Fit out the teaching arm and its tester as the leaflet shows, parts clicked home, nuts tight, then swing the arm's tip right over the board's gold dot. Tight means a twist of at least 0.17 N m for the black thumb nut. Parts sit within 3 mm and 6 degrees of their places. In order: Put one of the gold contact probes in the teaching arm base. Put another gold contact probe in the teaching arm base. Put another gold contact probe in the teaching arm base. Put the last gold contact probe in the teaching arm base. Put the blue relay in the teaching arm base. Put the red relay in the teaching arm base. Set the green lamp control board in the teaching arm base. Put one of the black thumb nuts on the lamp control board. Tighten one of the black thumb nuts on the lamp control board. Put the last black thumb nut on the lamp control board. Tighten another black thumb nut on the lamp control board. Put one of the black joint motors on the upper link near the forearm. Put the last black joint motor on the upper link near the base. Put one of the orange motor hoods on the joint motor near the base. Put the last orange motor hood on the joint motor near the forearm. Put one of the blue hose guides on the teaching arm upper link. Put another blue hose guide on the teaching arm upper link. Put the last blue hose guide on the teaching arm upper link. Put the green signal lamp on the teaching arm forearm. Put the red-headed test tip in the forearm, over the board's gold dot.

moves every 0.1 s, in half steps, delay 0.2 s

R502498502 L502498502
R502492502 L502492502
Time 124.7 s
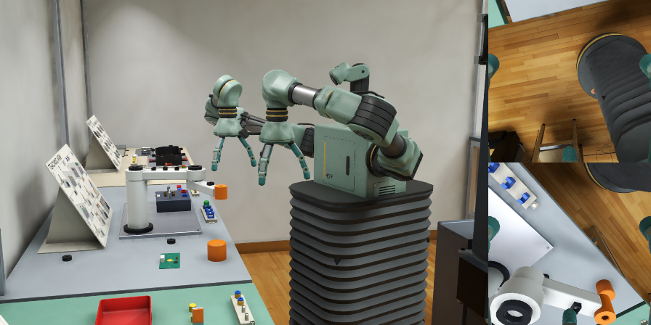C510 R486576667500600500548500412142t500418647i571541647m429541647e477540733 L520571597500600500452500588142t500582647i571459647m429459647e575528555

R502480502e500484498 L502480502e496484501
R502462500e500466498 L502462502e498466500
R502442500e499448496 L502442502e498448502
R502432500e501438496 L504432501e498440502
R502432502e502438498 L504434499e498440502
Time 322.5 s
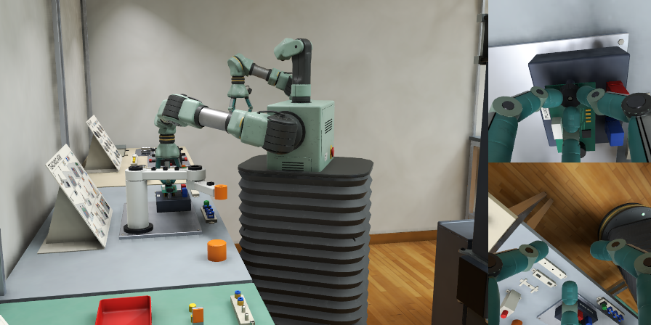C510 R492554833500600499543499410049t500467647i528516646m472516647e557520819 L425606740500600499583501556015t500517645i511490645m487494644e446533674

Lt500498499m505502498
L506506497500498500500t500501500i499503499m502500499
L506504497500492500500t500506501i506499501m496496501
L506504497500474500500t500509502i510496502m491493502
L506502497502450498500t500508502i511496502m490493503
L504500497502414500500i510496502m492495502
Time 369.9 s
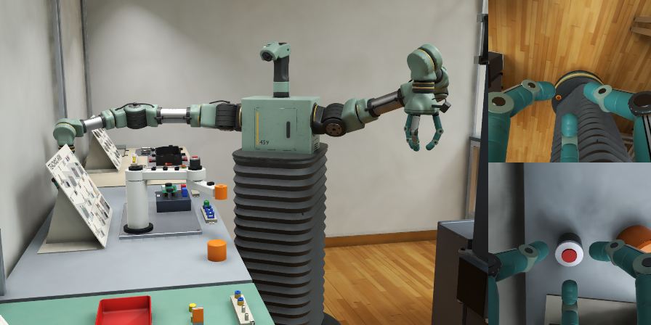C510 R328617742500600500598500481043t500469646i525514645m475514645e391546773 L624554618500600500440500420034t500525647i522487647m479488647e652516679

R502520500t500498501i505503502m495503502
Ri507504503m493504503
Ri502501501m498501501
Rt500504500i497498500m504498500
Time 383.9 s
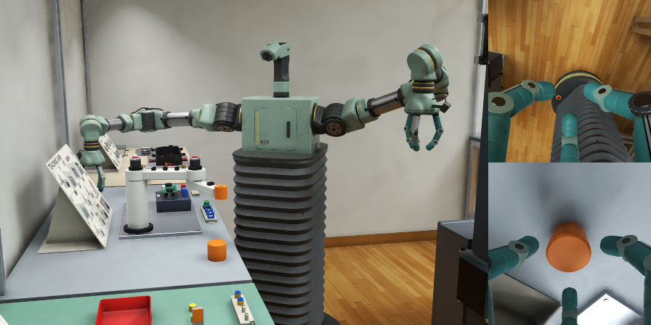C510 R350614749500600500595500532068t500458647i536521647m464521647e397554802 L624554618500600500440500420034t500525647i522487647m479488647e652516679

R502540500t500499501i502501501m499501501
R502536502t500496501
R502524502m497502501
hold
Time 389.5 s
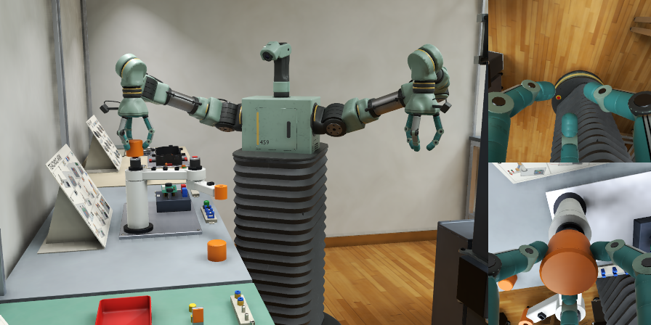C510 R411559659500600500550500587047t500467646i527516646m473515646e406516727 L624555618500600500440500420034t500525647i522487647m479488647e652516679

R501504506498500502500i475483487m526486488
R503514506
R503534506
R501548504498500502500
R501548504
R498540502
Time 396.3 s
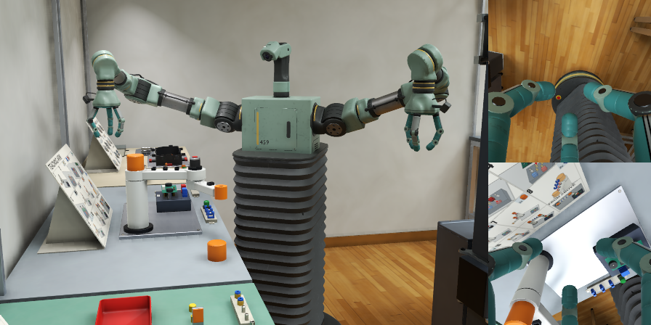C510 R379555704500600500582500557062t500461646i533519646m466519646e395521768 L624554618500600500440500420034t500525647i522487647m479488647e652516679

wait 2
B500501498
B502504490
B505509479
B507514468
B509518458
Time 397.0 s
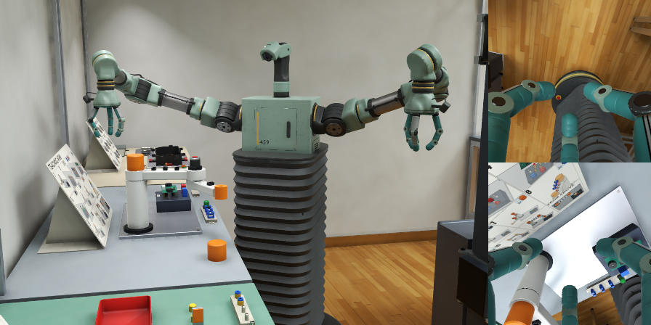C510 R379554705500600500583500556062t500461646i533519646m466519646e395520769 L623554617500600500439500421034t500525647i522487647m479488647e652516678

B512522449
B515525440
B516528432
B517531426
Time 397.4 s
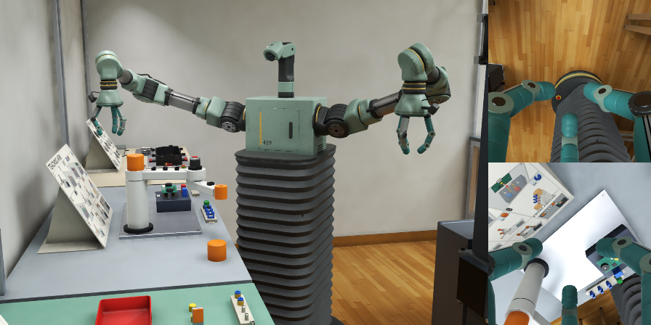C510 R379554718500600500589500546062t500461646i533519646m466519646e403520779 L611554602500600500430500429034t500525647i522487647m479488647e647516659

R502498502 B519533422
B520533419
B520534418
B520534418
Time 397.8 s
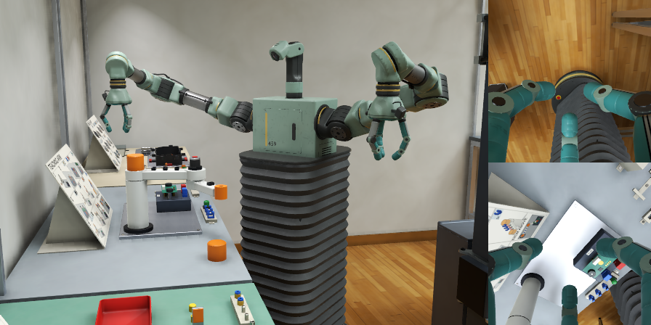C510 R383554740500600500596500527062t500461646i533519646m466519646e419520795 L585554578500600500417500445034t500525647i522487647m479488647e632516627

B519533420
B518532423
B517530428
B516527434
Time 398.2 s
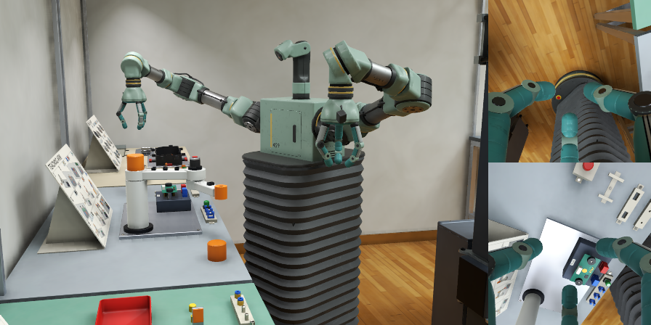C510 R393554763500600500600500503062t500461646i533519646m466519646e440520809 L551555558500600501406500466034t500525647i522487647m479488647e608516595

B514524442
B511521451
B509517460
B507512471
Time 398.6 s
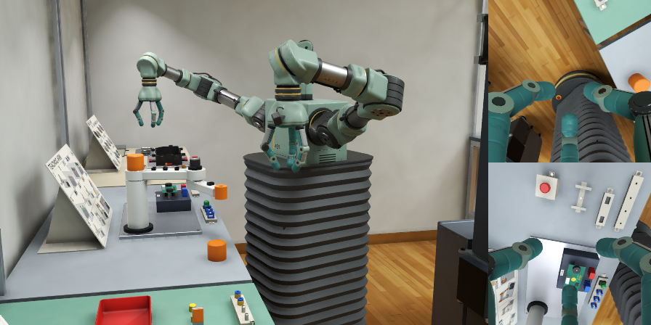C510 R405554781500600500599500484062t500461646i533519646m466519646e460520817 L520555549500600501401500485034t500525647i522487647m479488647e583516574

B504507482
hold
hold
hold
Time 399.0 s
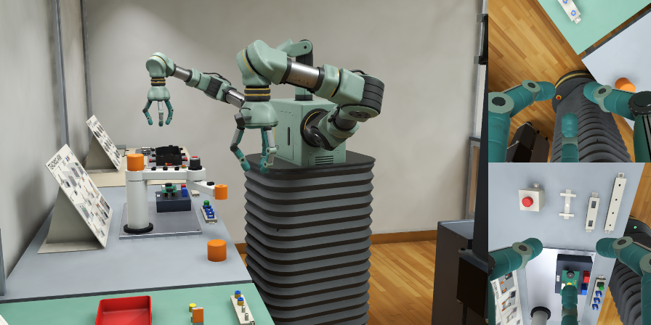C510 R411554788500600500597500475062t500461646i533519646m466519646e470521819 L505555546500600501400500494034t500525647i522487647m479488647e570516566

hold
hold
L500500500500502500500m499500500
L498508511500508500500t500509500i508496500m492495500
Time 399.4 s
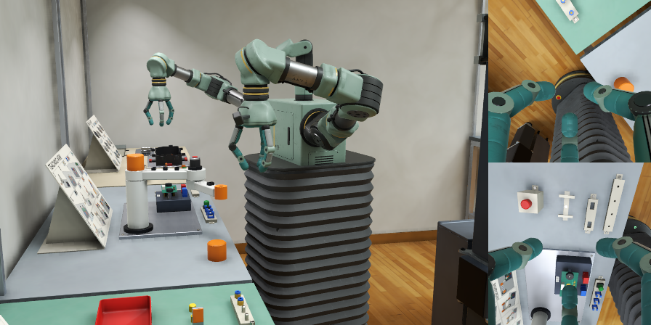C510 R412554789500600500597500475062t500461646i533519646m466519646e470520819 L505554547500600500400500494034t500525647i522487647m479488647e570516566

L490518526500518500500t500517500i515492500m485491500
L478540550500534500500t500517500i515491500m485491500
L464562573500552500500
L453584593500568500500
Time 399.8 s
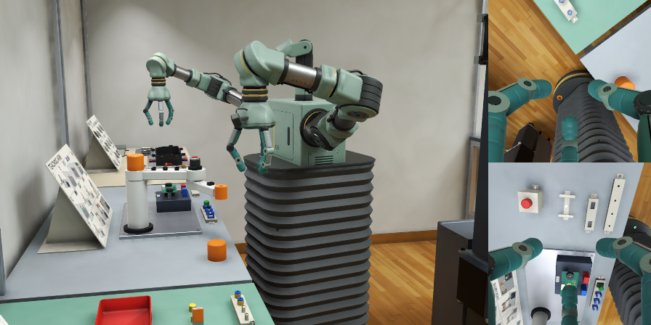C510 R411554789500600500597500475062t500461646i533519646m466519646e470520819 L504556548500600500400500498049t500533647i528484647m472484647e570517565

L445598607500578502500
L442606613500582502500
L442608615502582502500
L442612615502582502500
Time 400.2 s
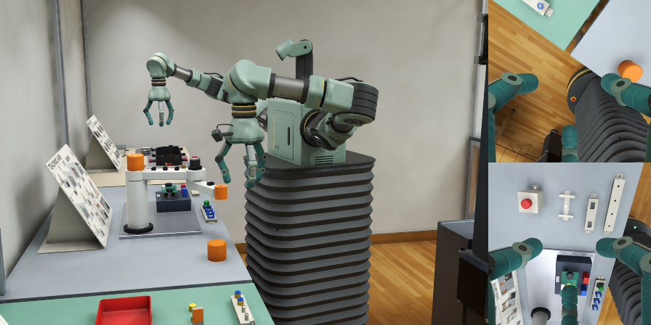C510 R411554789500600500597500475062t500461646i533519646m466519646e470520819 L498567561501600500404501529071t500544647i538478647m462478647e567521564

L444614615502582502500
L446618611502580502500
L447622606502578502500
L451622596502570502500
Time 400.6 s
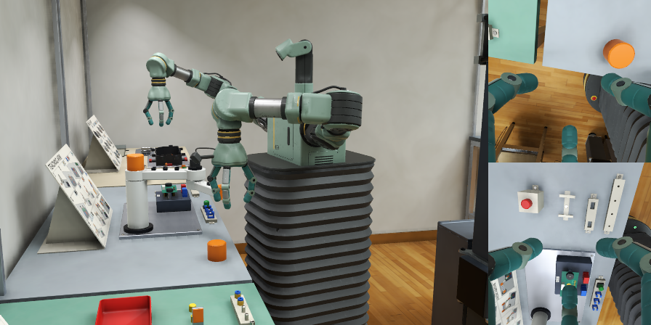C510 R411554789500600500597500475062t500461646i533519646m466519646e470520819 L488585578501600500426501568072t500544647i538478647m462478647e557525563

L459618582500560502500e411538515
L473598557500542502500
L486572537500526502500
L495542517
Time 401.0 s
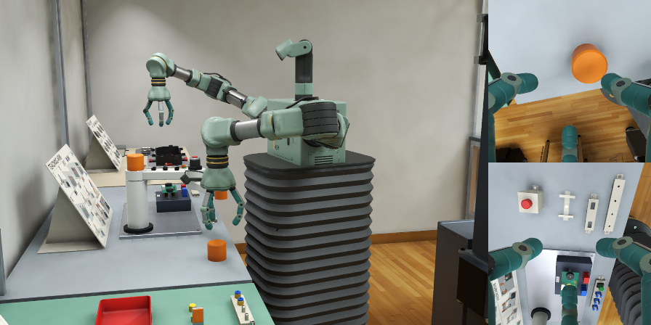C510 R411555789500600500597500475062t500461646i533519646m466519646e470520819 L480604594501600500458501591072t500544647i538478647m462478647e542531565

hold
hold
hold
hold
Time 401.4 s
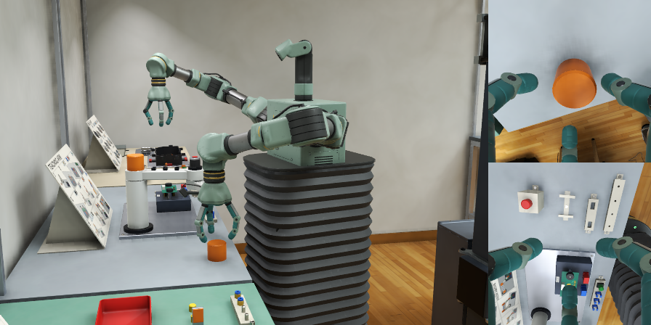C510 R411555789500600500597500475062t500461646i533519646m466519646e470521819 L478613599500600500468500595072t500544647i538478647m462478647e537534566

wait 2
L505508505t500496500i496503500m504502500
L508518509i495503499m505503499
L508532509t500489498i486508497m514508497
L505540507t500496499i496503499m504503499
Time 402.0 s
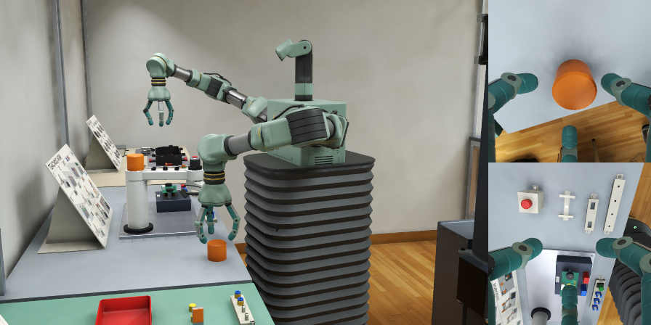C510 R411555789500600500597500475062t500461646i533519646m466519646e470521819 L478614599500600500468500595070t500543647i537478647m462478647e537535566

L505542503t500501501i502499501m498499501
L502538502t500504501
L504526499
hold
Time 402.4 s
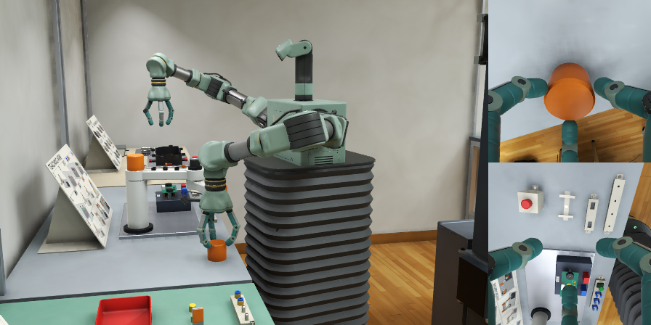C510 R411555789500600500597500475062t500461646i533519646m466519646e470521819 L478620600500600500468500595055t500537646i530483646m469483646e536538566

hold
L502500500t500496500i496502500m504502500
Lt500495500i495503500m505503500
Lt500495500m505503500
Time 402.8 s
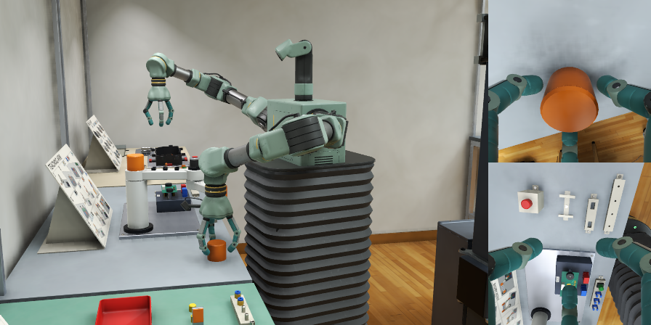C510 R411555789500600500597500475062t500461646i533519646m466519646e470521819 L479623600500600500468500595062t500539647i534481647m466481647e535540566

Lt500495500i495503500m505503500
Lt500495500i495503500m505503500
Lt500499500i498501499m502501499
Lt500492497i488507495m512507495
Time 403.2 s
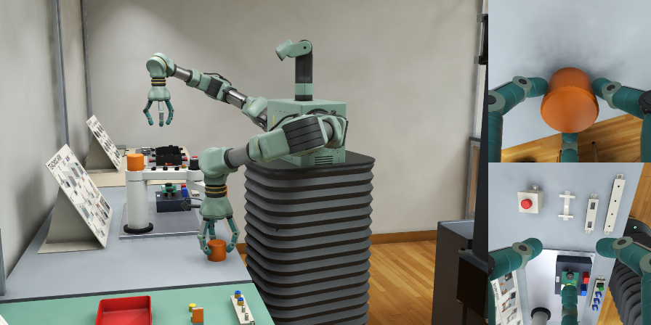C510 R411555789500600500597500475062t500461646i533519646m466519646e470521819 L479623600500600500468500595051t500533647i529483647m471484647e535540566

Lt500483494i478513490m522513490
Lt500478491i472516486m528516486
hold
hold
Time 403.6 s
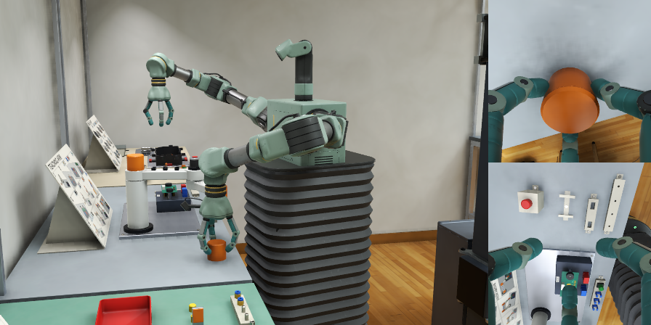C510 R411555789500600500597500475062t500461646i533519646m466519646e470521819 L479623600500600500468500595047t500532646i528485646m472485646e535540566

L502492500
L502482500
L494464503
L485446509
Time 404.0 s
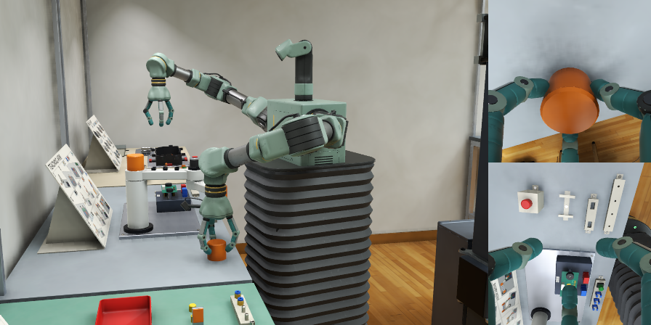C510 R411555789500600500597500475062t500461646i533519646m466519646e470521819 L479623600500600500468500595047t500531646i527485646m472485646e535540566

L466416524500502500500
L446390540500504500500
L431370558500506500500
L427362571500506500500
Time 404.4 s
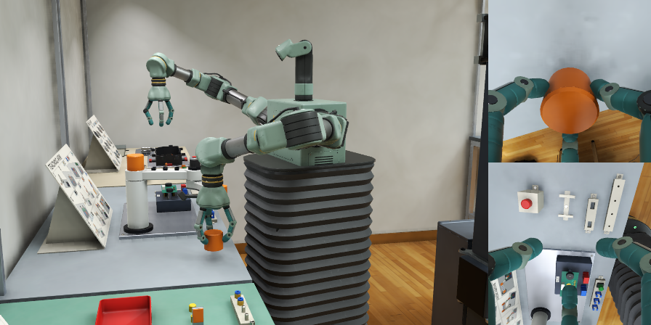C510 R411554789500600500597500475062t500461646i533519646m466519646e470521819 L475614602500600500469500595047t500531646i527485646m472485646e534536567

L431360583500506500500
L436360590500508500500
L446362598500508500500
L453364605500508500500
